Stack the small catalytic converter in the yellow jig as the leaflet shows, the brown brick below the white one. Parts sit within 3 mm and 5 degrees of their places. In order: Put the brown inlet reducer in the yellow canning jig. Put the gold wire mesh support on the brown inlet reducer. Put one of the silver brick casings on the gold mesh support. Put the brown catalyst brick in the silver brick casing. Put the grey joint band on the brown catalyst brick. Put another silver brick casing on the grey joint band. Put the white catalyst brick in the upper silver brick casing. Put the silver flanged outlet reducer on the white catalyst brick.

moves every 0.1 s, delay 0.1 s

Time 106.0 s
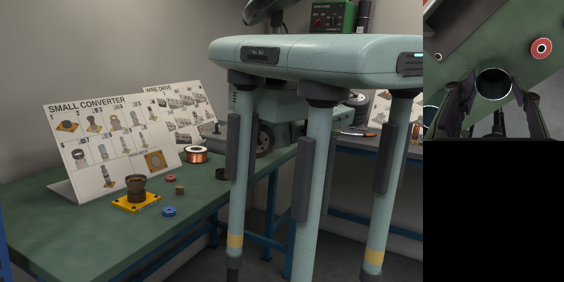C517 R551600581500600500596500528055e621553525

hold
hold
R500486500
R498471499
R487462495500497500500
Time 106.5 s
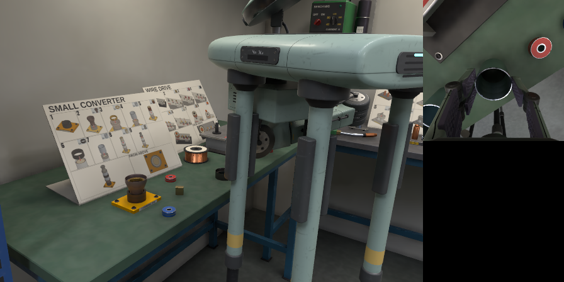C517 R551596581500600500596500528055e620550525

R474463490500494500500e486474514
R461469485500492500500e482472520
R454477481500490500500e478475526
R451484479500489500500e475478529
R449488477499489501500e472487537
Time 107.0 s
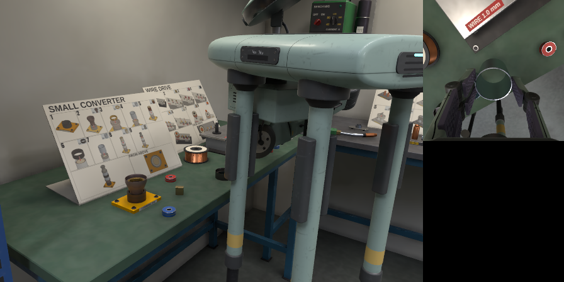C517 R533580574501600500591499541055e610537537

R450492475499489501500e469495542
R451495474500489501500e464499545
R452497472500490501500e460499543
R452497469499489501500e456490535
R455498467499489500500e453490532
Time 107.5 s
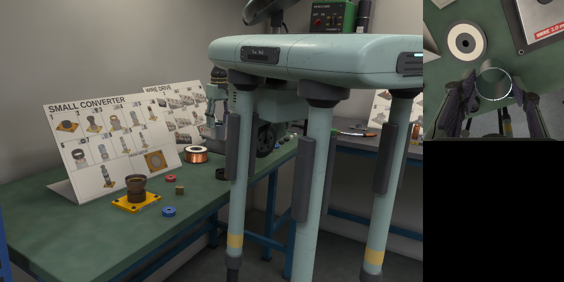C517 R505577561500600500581500558055e591532560

R457498465500490500500e447496534
R458498461500489501500e442503534
R461498458500489501500e438505531
R466498454499489501500e438501522
R471498452499489500500e438498515
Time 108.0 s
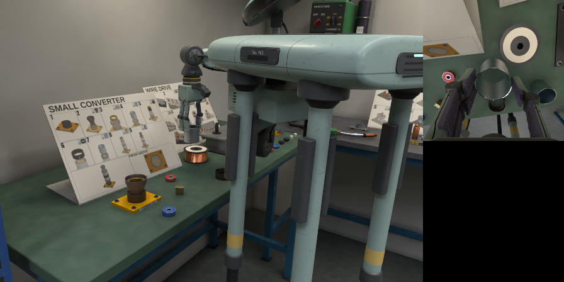C517 R482575542500600501568499573055e560531577

R475498450499489500500e436500510
R477498448499489501500e431504506
R479498448500490501500e430504500
R481497447500490500500e430499491
R482497447499490500500e434499485
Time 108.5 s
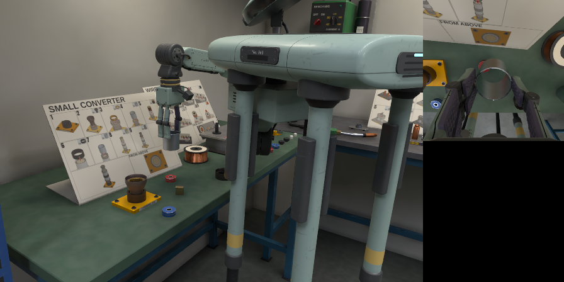C517 R468574515500600501552499585055e524531580

R482498447499489501500e436500479
R482499447499489501500e436503473
R482500446500489500500e437503467
R482501446499490500500e440507463
R483503449499490501500e446509462
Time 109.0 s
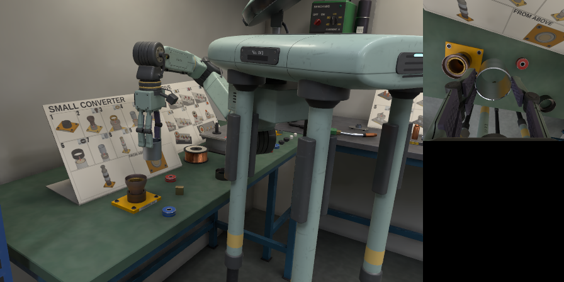C517 R457574487501600501534499594055e489532566

R487506460499492501500e462507469
R491507473499494501500
R495505486
hold
R499500501500500500500
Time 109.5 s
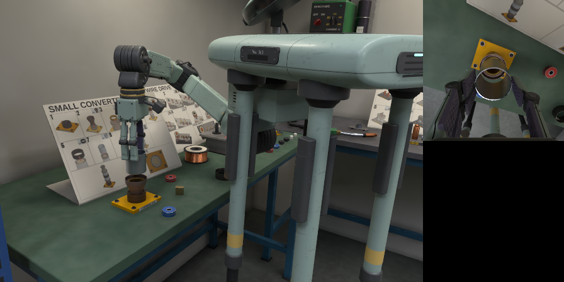C517 R452576471500600500523500597055e477533556

hold
R500501501
R500506501
R499511501
R499512500
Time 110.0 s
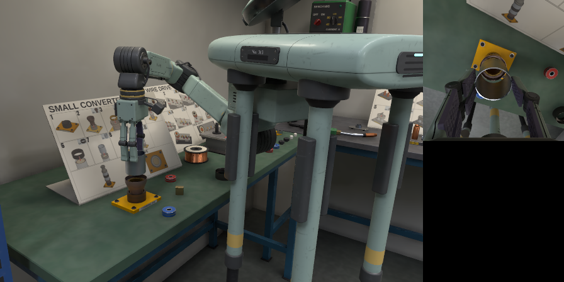C517 R452578471500600500523500597055e476535557

R500510500
R500509500
R500509500
hold
R500501500
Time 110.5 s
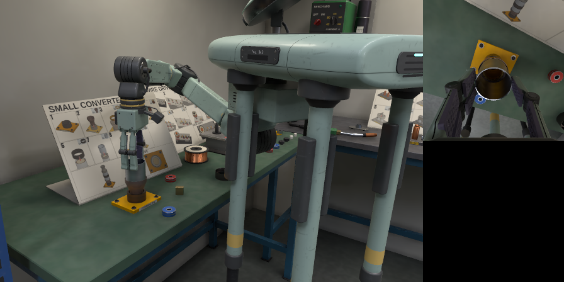C517 R451584471500600500523500597055e476537557

R500500500
hold
R500500500500500500513
hold
hold
hold
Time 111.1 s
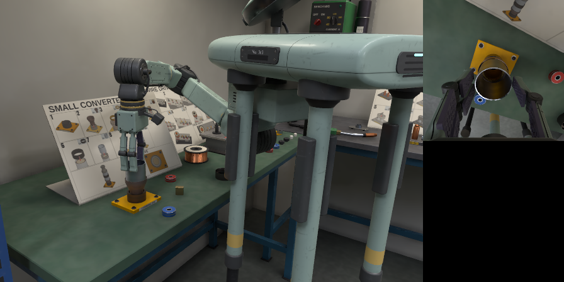C517 R451584471500600500523500597067e476537557

hold
hold
R500490500
R500481500
R500478500
R500482500
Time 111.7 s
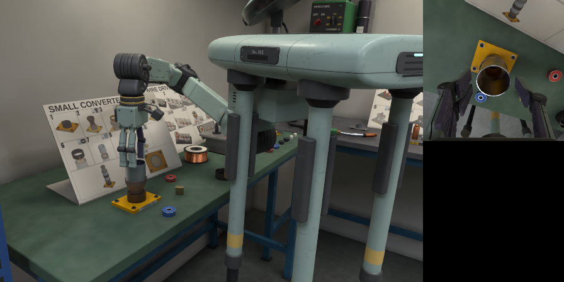C517 R451579471500600500523500597068e476534557

R500490500
hold
hold
R500500500
B500497501
B499493503
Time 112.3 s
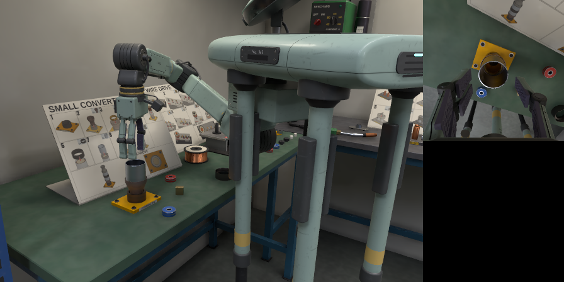C517 R451575471500600500523500597068e477533556

B498487505
B497482507
B496478509
B496474510
B495469512
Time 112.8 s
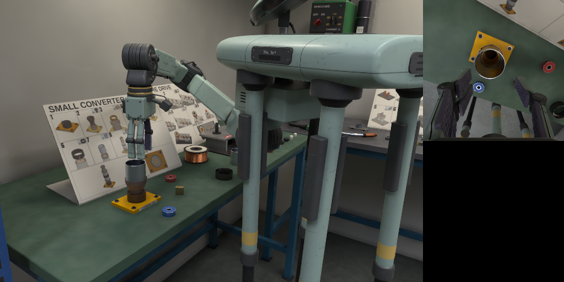C517 R459575472500600500521500598068e483533557

B494465514
B494463515
B494461515
B494458516
B494457517
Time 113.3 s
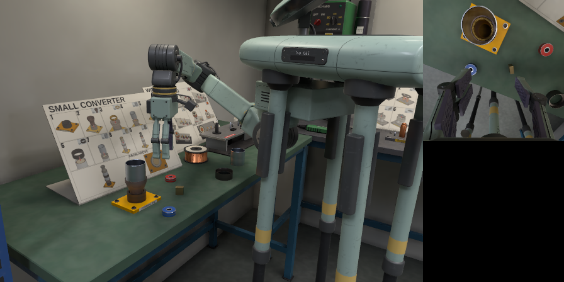C517 R476575474500600500516500599068e497533561

B493457517
B493457517
B493457517
B494458517
B494460516
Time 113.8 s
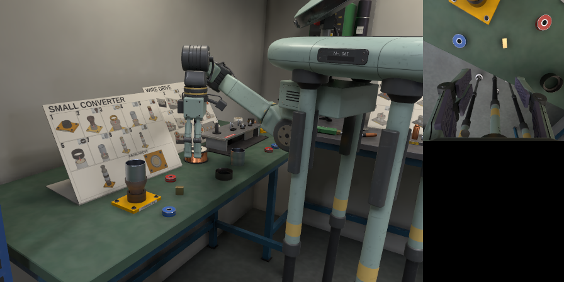C517 R497575478500600500509500600068e511533566

B495463515
B495466513
B495469512
B495473510
B496478509
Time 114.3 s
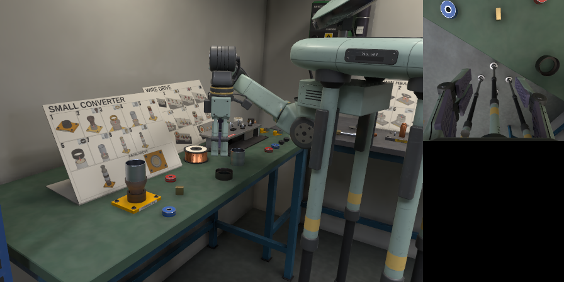C517 R513575482500600500504500600068e522533570

B497482507
B498487505
B499492503
hold
hold
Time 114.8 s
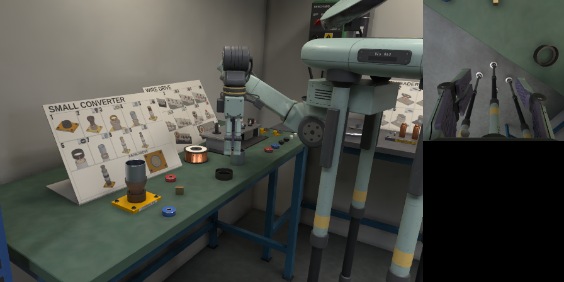C517 R519575484500600500502500600068e526533572

R500500502
R501500514500503500500
R501501529500506500500
R502502543500509500500
R503502552500511500500
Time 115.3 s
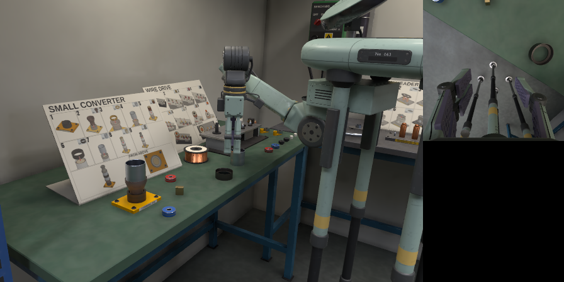C517 R520575492500600500508500600068e532535582

R503502555500511500500
R502502556501511499500
R502503556501512499500e546507542
R503503556501512500500e556501540
R504502557501512500500e562498535
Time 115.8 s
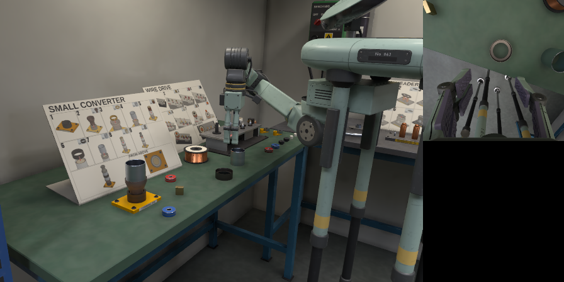C517 R523577522500600499530501596068e556541605

R504501555501511499500e559500528
R504502556501511499500e562499523
R504502557501512500500e562499517
R504502556501512500500e560498511
R504502556501511500500e556498506
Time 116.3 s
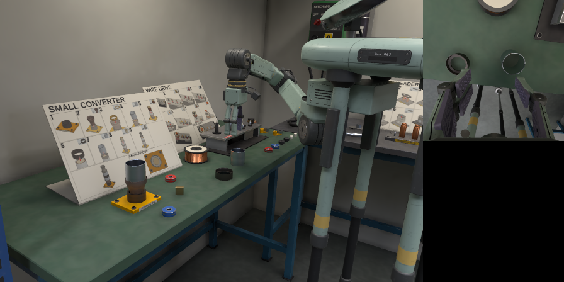C517 R527578552500600499549501587068e590542615

R505502555501511500500e549501503
R506502556501512500500e548497498
R506502555500512500500e542498496
R506502557501512500500
R507502555501511500500e529500495
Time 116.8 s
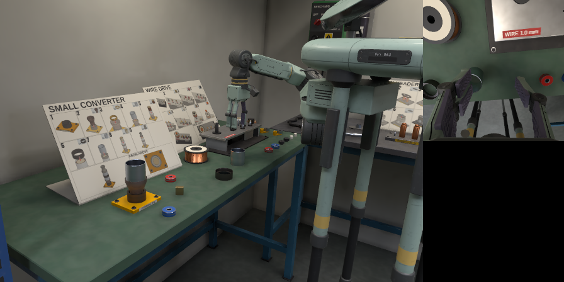C517 R531579582500600499567501574068e614543614

R507502556501512500500e529494492
R508502556501512500500e523496493
R508502556501511500500e515503497
R508503555501511500500e511505499
R509502555501512500500
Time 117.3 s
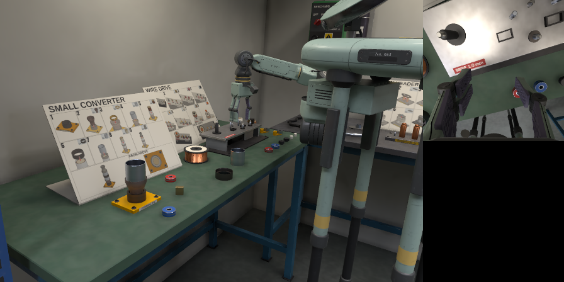C517 R537580612500600499581501558068e625543611

R510502555501512500500
R510503556501512500500
R511503554501511500500
R511502554501511500500
R511502555501512500500
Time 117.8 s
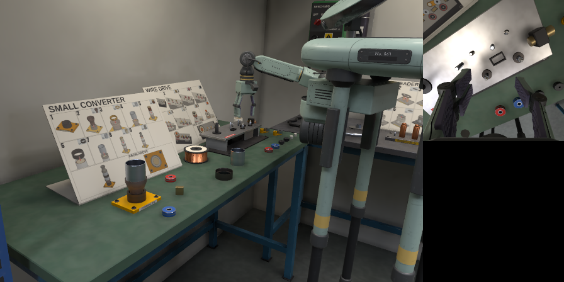C517 R545581641500600499592501539068e626546611

R511503555501512500500
R512503555501511500500
R511502554501511500500
R511505555502512499500
R510509553502511499500
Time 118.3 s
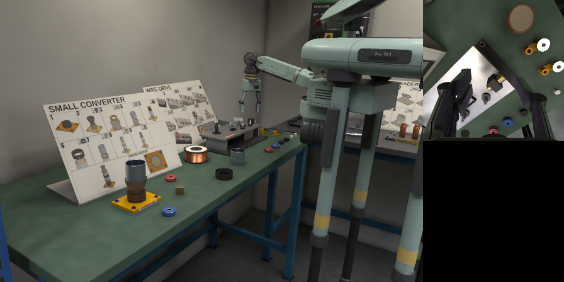C517 R554582670499600499598501518068e618547614

R510517549501511500500
R508524543501511500500
R505527531502509500500
R500525515502506500500
R498515505
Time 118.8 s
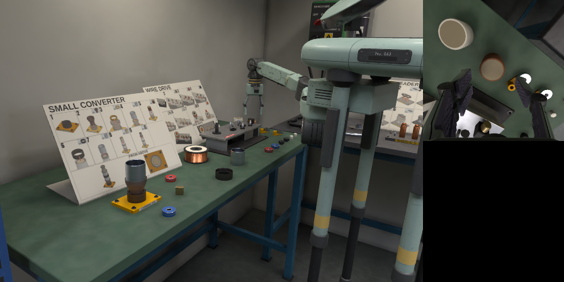C517 R560593691500600499600500500068e608553618

R498505501
hold
hold
R498508498
R497514496
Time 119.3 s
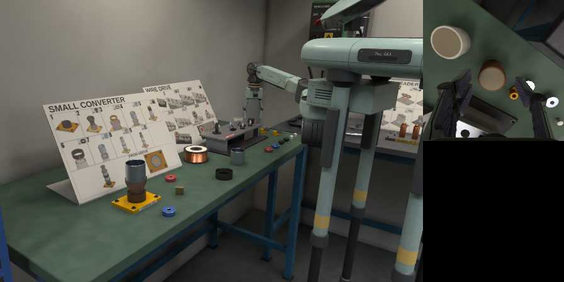C517 R560596692500600500600500498068e609554618

R498513497
R499508499
R500504500
hold
R500500500500500500472
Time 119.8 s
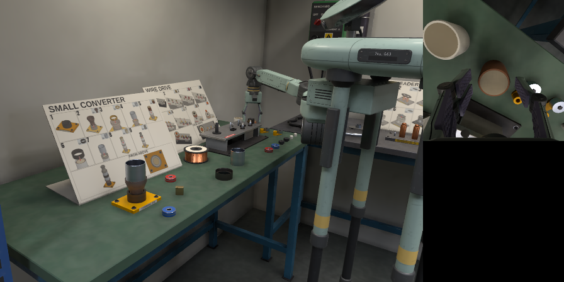C517 R559601691500600500600500498068e610556618

hold
hold
hold
hold
hold
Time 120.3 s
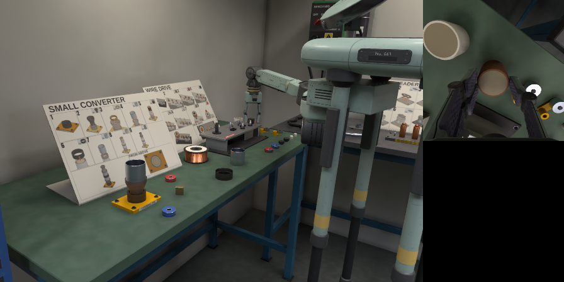C517 R559601691500600500600500498049e610556618

hold
hold
R500486500
R500470499
R499455496500497500500
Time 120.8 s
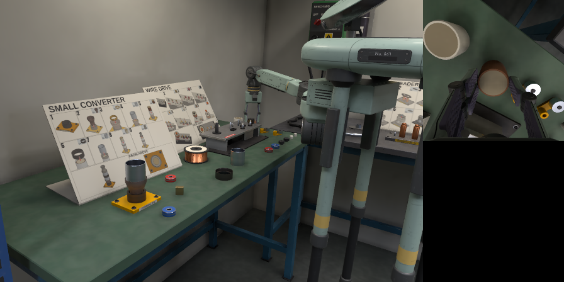C517 R559597691500600500600500498049e609553618

R497447493500494499500
R493447484500492499500
R488453473500492500500
R484464463500491500500
R481475455499491500500
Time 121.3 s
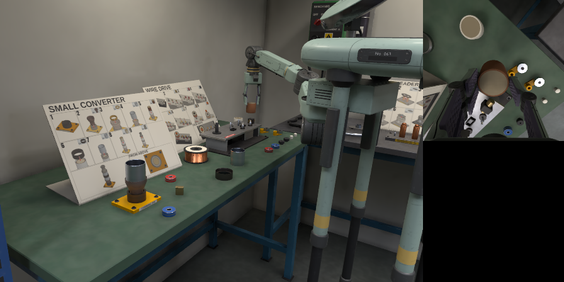C517 R555572682500600501599500510049e607540614

R479486450499491500500
R478493448499491500500
R477497447499491500500
R477498446499492500500
R477499446498492500500
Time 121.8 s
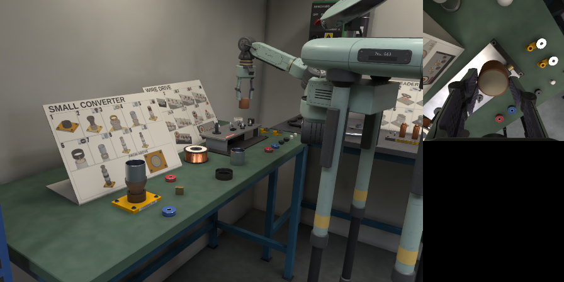C517 R542565656500600501596499527049e614537612

R478499448498491500500
R477499447499491500500
R477498447499491500500
R477498447499491500500e489494498
R477499446499491501500e486492498
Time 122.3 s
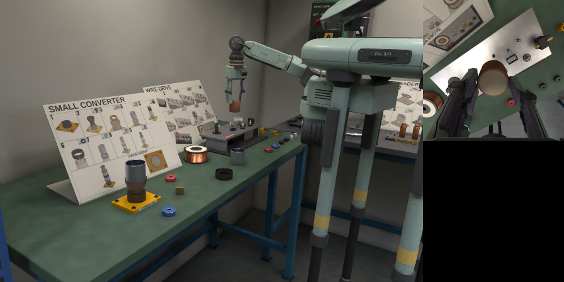C517 R528564628501600501591499542049e610535611

R477499448499492501500
R477498447499492500500
R476498446499491500500
R477498448499491500500
R477499447499491500500
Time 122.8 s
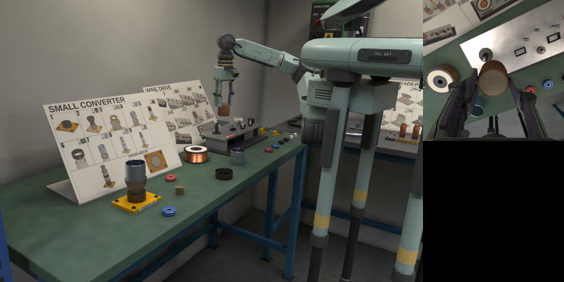C517 R515563601500600501583499556049e598531610

R478499447499491500500e470490492
R477498447500492501500
R477498447500492501500e461498492
R477498448499491500500e455506493
R478499449499491500500e457502488
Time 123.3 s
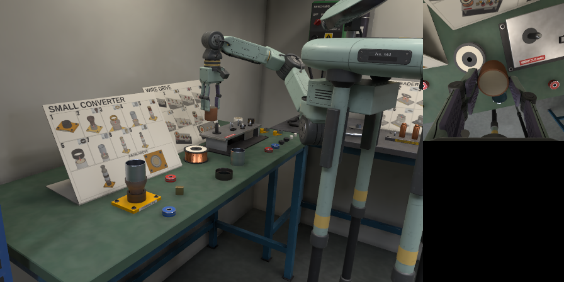C517 R501563573500600501573499569049e578528607

R478498448499491500500
R477497447500491501500e456501480
R477498448500491501500e452507479
R477499447500491501500
R478498448500492500500
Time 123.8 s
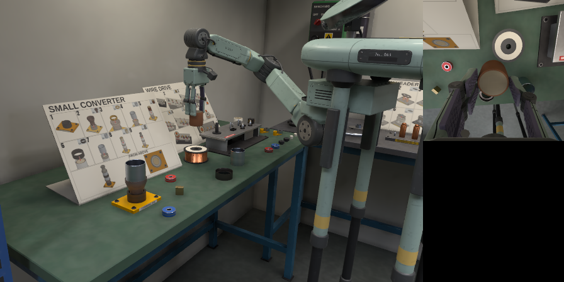C517 R487562546500600500560499580049e553528596

R478497447499492500500
R477498448499491501500
R477499448500491501500
R478498448500491501500
R477498447499491501500
